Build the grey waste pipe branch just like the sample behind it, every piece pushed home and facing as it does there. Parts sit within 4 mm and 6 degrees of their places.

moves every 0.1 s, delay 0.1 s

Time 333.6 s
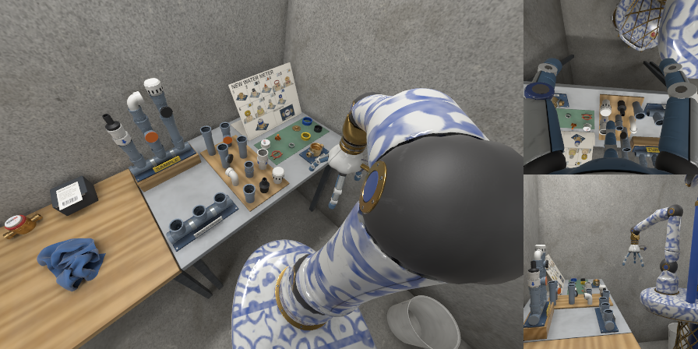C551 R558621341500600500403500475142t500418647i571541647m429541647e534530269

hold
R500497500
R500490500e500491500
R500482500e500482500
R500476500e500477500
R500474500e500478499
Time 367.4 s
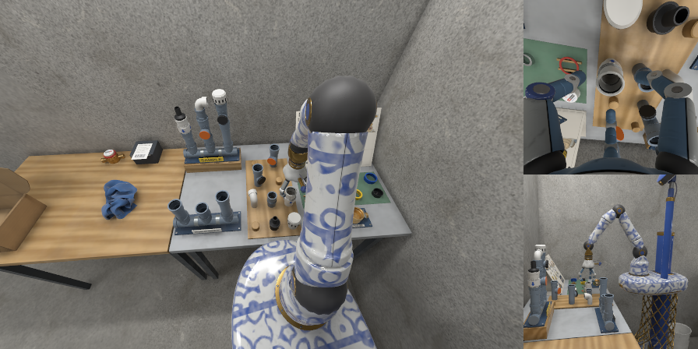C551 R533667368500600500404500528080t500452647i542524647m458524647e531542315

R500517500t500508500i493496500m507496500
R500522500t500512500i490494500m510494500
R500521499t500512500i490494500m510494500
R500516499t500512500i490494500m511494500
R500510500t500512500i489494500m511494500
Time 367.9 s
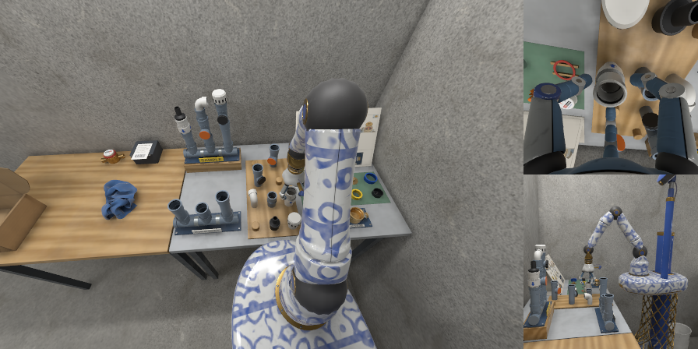C551 R533675367500600500404500528060t500463647i533519647m467519647e531545321

Rt500511500i489494500m511494500
Rt500502500i495498500m505497500
Rt500507497i492495497m509494496
Rt500521490i475485486m526484485
Rt500533482i462478473m538477472
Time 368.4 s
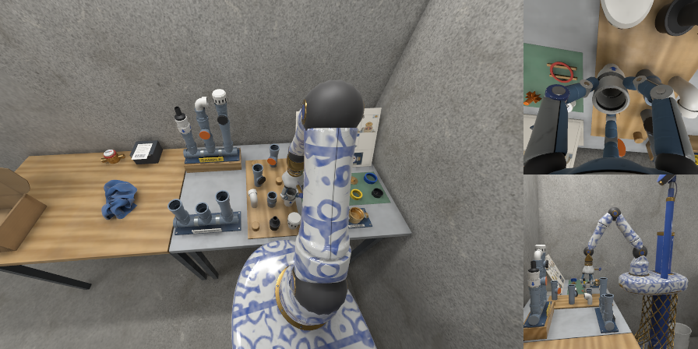C551 R533677367500600500404500528041t500472647i525514647m475515648e532547323

R500499500t500537478i458477466m542475466
R500493500t500531483i463480474m536477474e496497495
R500485500t500526487i468483480m531479479
R499476500m531478479
R498468499t500528486i467482478m533477477
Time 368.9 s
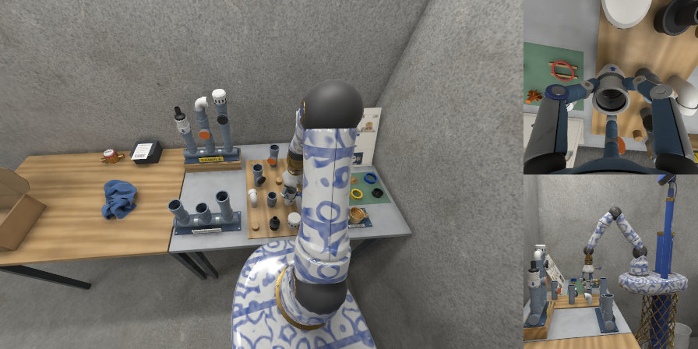C551 R533674367500600500404500528038t500474646i524513646m477516646e531545321

R494459498t500531483i463480474m537475473
R488453497t500534480i460478469m540474468
R480451496t500536479i459477467m541473466
R472452494
R465455492
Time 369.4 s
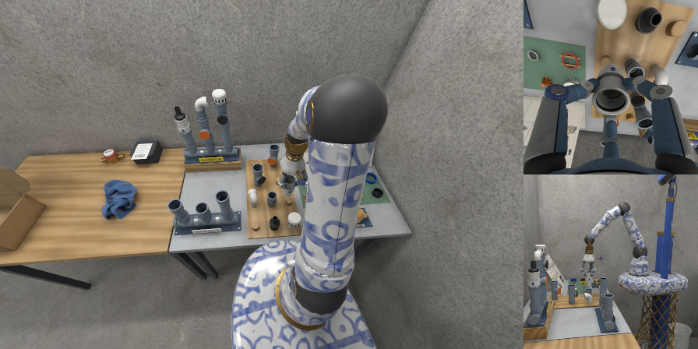C551 R528653366500600500404500528038t500474646i523513646m477515646e529537305

R460459491
R456465490
R452469490
R450473489
R449477489m541472465
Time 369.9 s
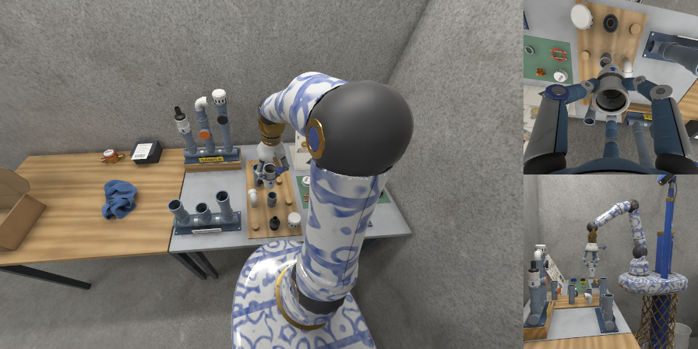C551 R507632361501600500404501528038t500474646i523513646m477515646e527532292

R447480488500500501500
R446483488
R446486488
R445488488
R444491487
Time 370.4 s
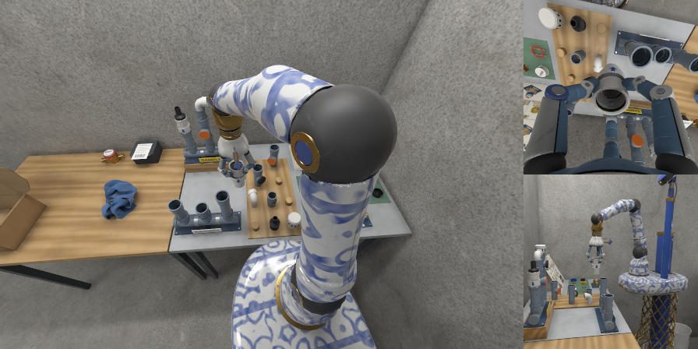C551 R479622355501600500404501528038t500474646i523513646m477515646e522533291

R444494487
R444497487
R444500487
R444504487
R446507487i459478467m540471465
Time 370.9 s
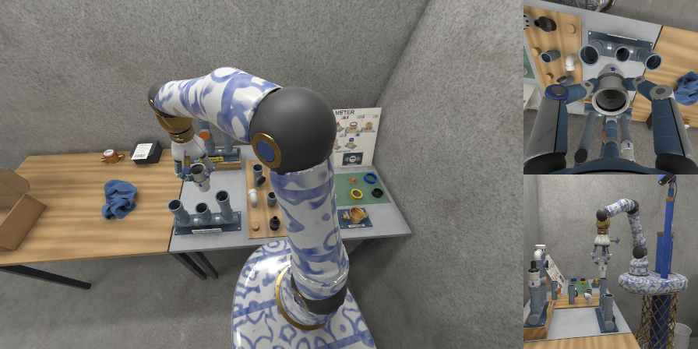C551 R450619348501600500404501529038t500474646i523513646m477515646e510537298

R450513489
R456517490
R467521493
R478522495
R489518498
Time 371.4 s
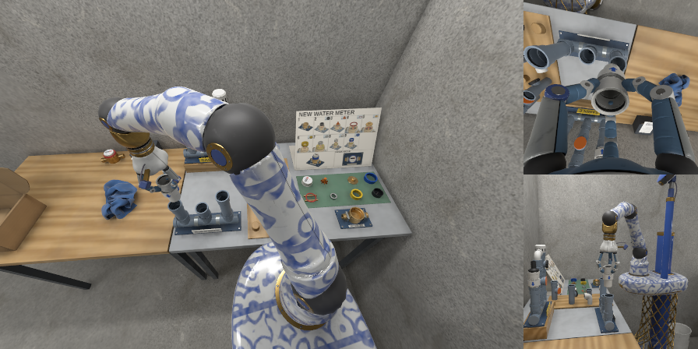C551 R425627342501600500404501528038t500474646i522514645m475514646e495546304

R496512499
R499506500t500534481i462478472m539473469
R500502500t500528485i468482479m534476476
Rt500526487i470483482m531477479
hold
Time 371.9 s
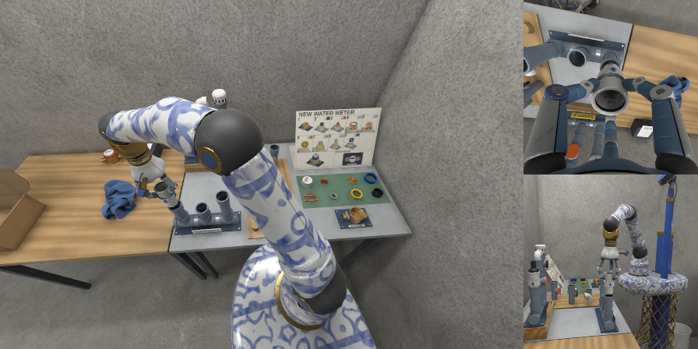C551 R422633341500600500404500528038t500474646i522514645m475514646e491548305

Rt500530485i467481478m536476474
Rt500534481i464479473m539475469
R501501500501500500500t500537479i461477469m542473465
R501503498502500499500
R501506498502500498500i461477469
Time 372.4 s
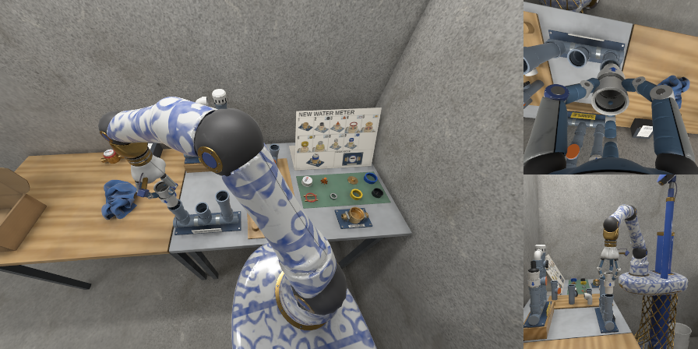C551 R422633341500600501404500528038t500473646i522513645m475514646e492548305

R500511499
R500515500
R500518500
R500519499
R501518499
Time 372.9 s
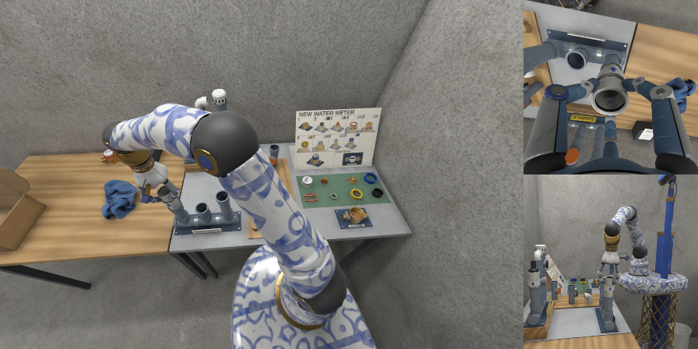C551 R422640341502600502404501528038t500473646i522513645m475514646e489550306

R501515500
R500512500
R500513500
R500514500i461476469m543476466
R500515500
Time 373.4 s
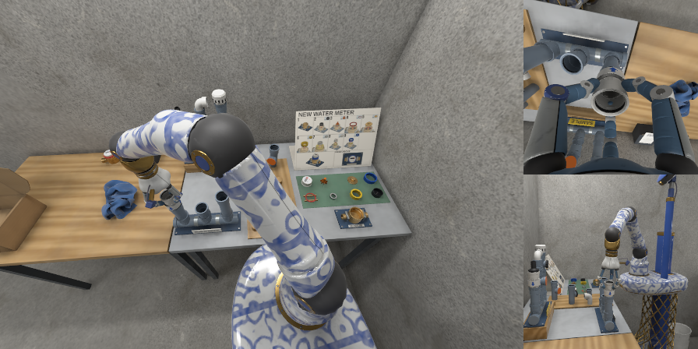C551 R422645341501600503404501528037t500474646i522513645m475514646e488551307

hold
hold
R500507500
R500501500
R500498500
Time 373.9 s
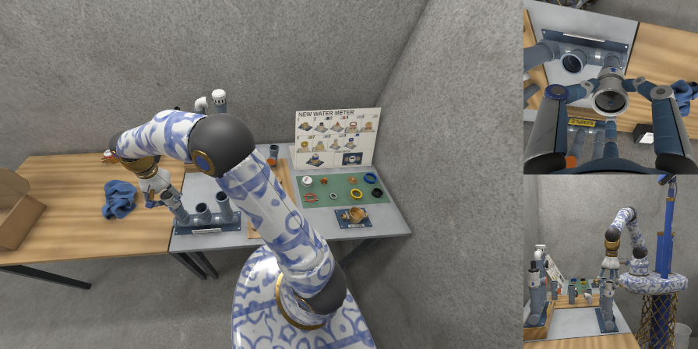C551 R422644341502600503404501529037t500474646i522513645m475514646e489550306

R500495500
hold
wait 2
Rt500520491i477486487m525485487
R500497499t500500499i499500500m501500500
R500498499t500499500i501500500m499500500
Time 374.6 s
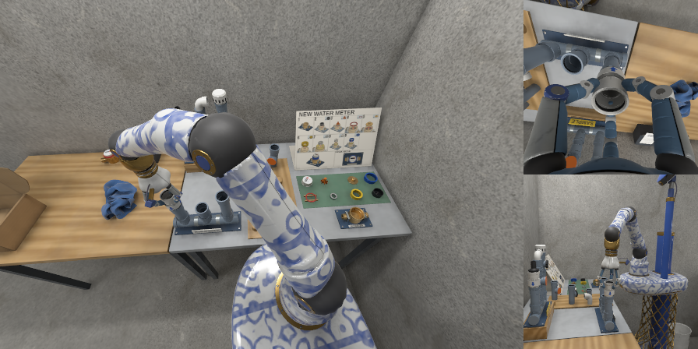C551 R423644341502600502404501529039t500473646i522513645m475514647e489550306

Rt500499500i501501500m499501500
R501493500t500499500i501501500
R501486500t500498500i501501500m499501500
R503478502499499501500t500491500i508504500m494504499
R506471506499498501500t500485500i514507500m488507499
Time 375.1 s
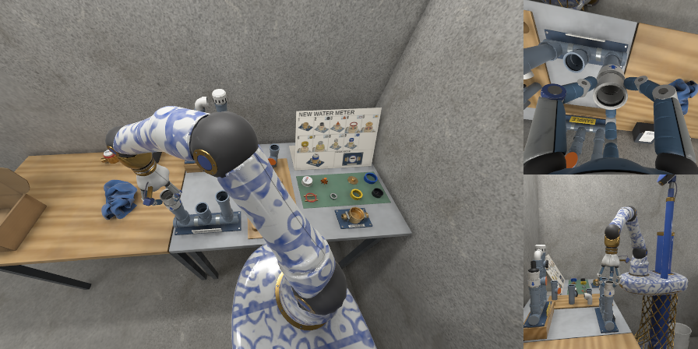C551 R423640341502600502404501528048t500468647i526516646m471517647e490549306

R517471515499497501500t500483500i519510500m486508499
R527476524499496500500t500490500i511506500m491505500
R536484531499495500500
R540492535499495500500
R542499537499496500500
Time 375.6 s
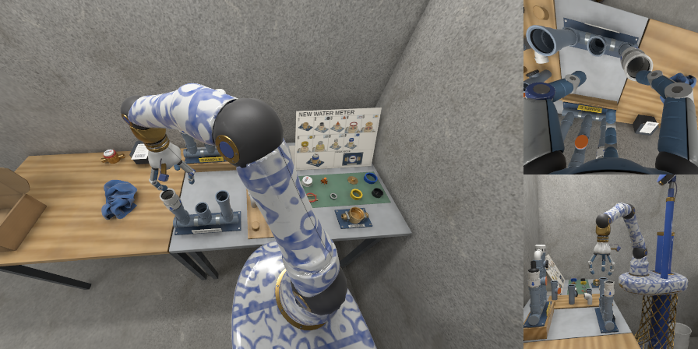C551 R437628354500600500402500521080t500452647i542524646m458524647e501544307

R541503537500496500500
R541506536500495499500
R541508536500495499500
R541509537500496500500
R541510536501496500500
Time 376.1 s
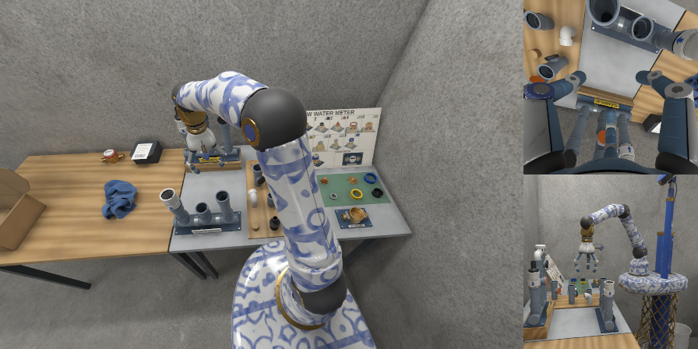C551 R456630371500600499401500513080t500452647i542524646m458524647e507544313

R541512536501496500500
R540513535500495499500
R540514536500495499500
R540514536501496500500
R540515535501496500500
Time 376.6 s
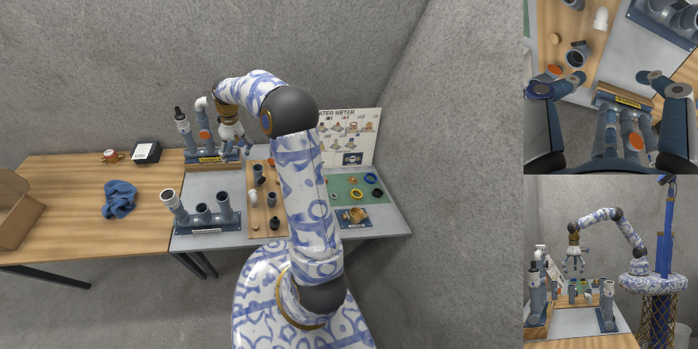C551 R478637390500600499400500505080t500452647i542524646m458524647e514549322

R540516534500496500500
R539517534500495500500
R539518534501495500500
R539519534501496499500
R538519534501496499500
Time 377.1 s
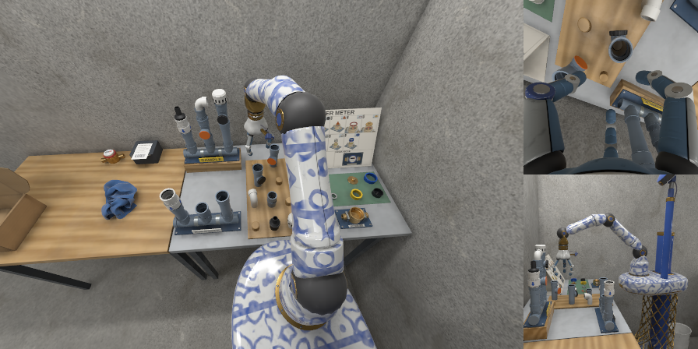C551 R498646409499600499400499496080t500452647i542524646m458524647e522558334

R535520532501495500500
R533519529501495500500
R527517523501496500500
R520515518501496500500
R513512512500496500500
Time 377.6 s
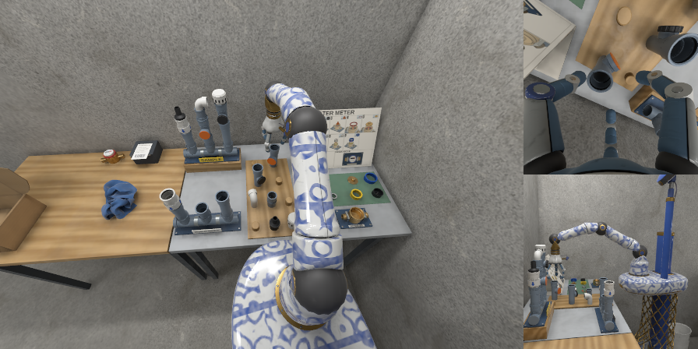C551 R516657425499600500401499487080t500452647i542524646m458524647e530575347

R507509507
R503505503501499499500
hold
hold
R499508500t500503500i498499500m502498500
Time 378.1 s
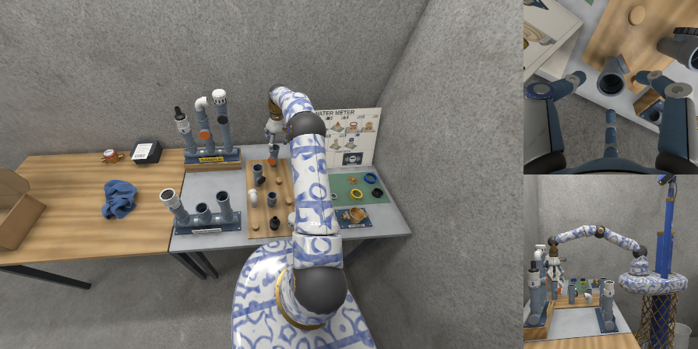C551 R518659427500600500401500485080t500452647i542524646m458524647e530578348

R499517500t500508500i493496500m507496500
R499522499t500512500i490494500m510494500
R499520499t500512500i490494500m510494500
R499515499t500512500i490494500m511494500
R500510500t500512500i490494500m511494500
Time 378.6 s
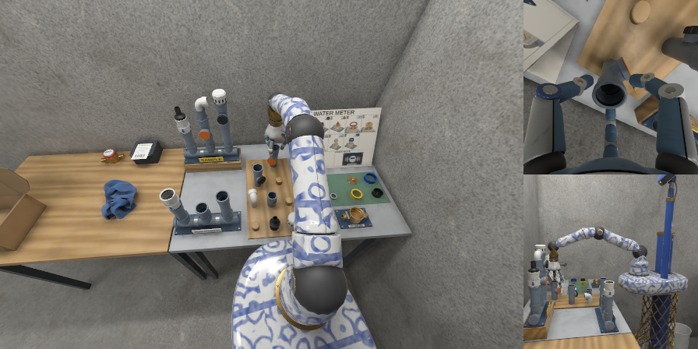C551 R517669426500600500401500485053t500467647i531518647m470517647e530581350

Rt500511500i490494500m511494500
Rt500505500i494497500m505497500
R500500500t500507497i492495497m509495496
Rt500521490i475485486m526485485
Rt500532481i462478472m539477471
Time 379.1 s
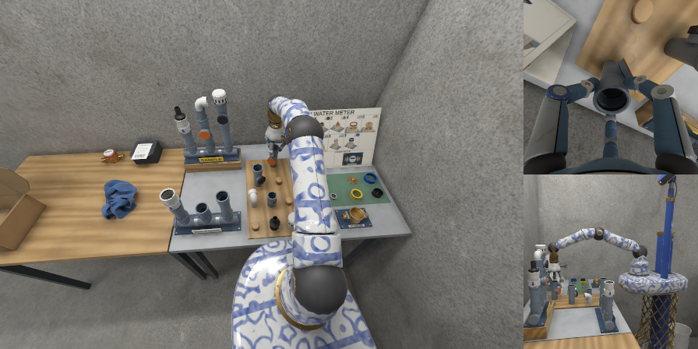C551 R518670426500600500401500485040t500473647i525515647m475514647e530582350

R500498500t500534479i459477468m541476467
R500493500t500534479i458477467m542476466
R500485500
R500476499500499500500i459476467
R498467498500498500500m543475465
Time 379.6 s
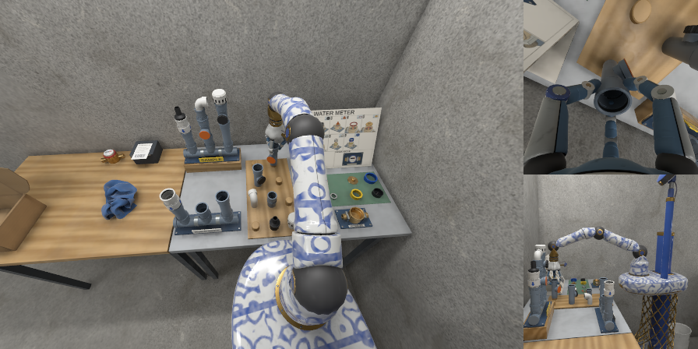C551 R518666426500600500401500485037t500476645i524515646m476514646e530581349

R494460493500497500500
R488456487500496500500
R482455479500495500500
R477457473499495500500
R472461468499495500500
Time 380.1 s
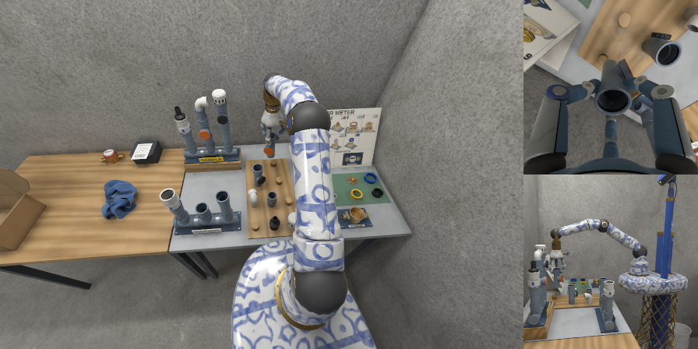C551 R512644420500600501402500478037t500476645i524515646m476514646e529568342

R469466465499495501500
R467470463499496501500
R467473461499496500500
R465476460499495500500
R464479460499495500500
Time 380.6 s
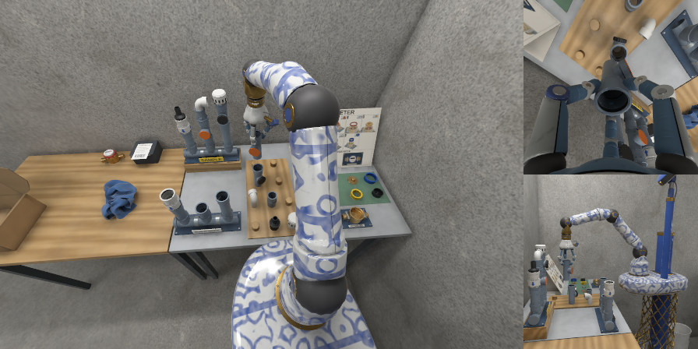C551 R495628401500600501405500470037t500476645i524515646m476514646e525551327

R464481460499496500500
R464483459499496500500
R463485458500495500500
R463486458500495500500
R463488457499495500500
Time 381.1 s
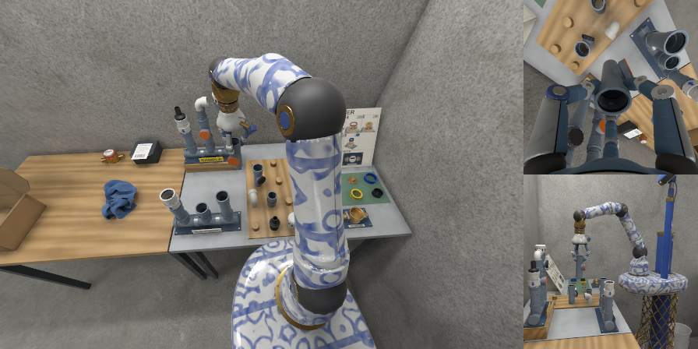C551 R476619379500600501408501462037t500476645i524515646m476514646e520541313

R462490457499495501500
R462493457499496501500
R463496457499496500500
R463502458499495500500
R464509460500495500500
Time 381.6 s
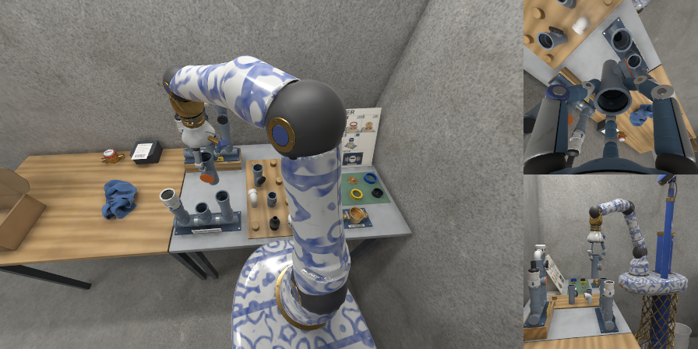C551 R457615356500600500411500455037t500476645i524515646m476514646e516537303

R470521467500496501500t500533481i458476467m543476465
R479531475499496501500
R489533487499495500500
R495530495500495500500
R499522499500496501500
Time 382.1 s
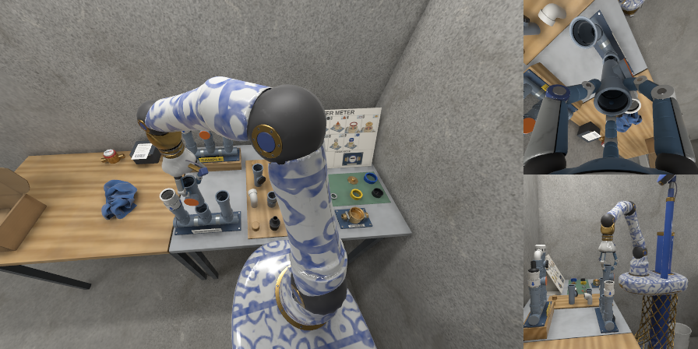C551 R445628343500600500415501447037t500476645i524515646m476514646e511538302

R501514500
R501506500500499500500
R500502500
hold
hold
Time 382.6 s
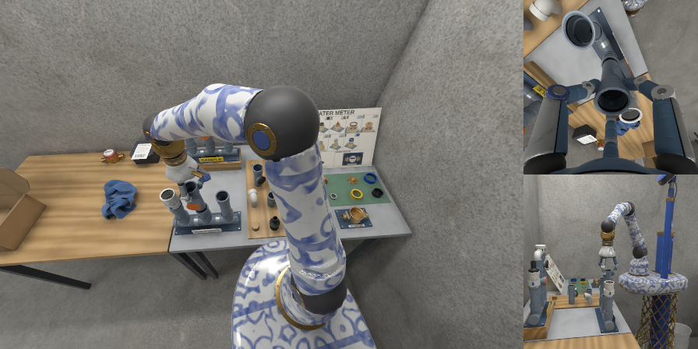C551 R445634343500600500417500445037t500476645i524515646m476514646e509540304

R503502502499498502500
R504505504498497503500
R503509503
R500514501
R500518500500499500500
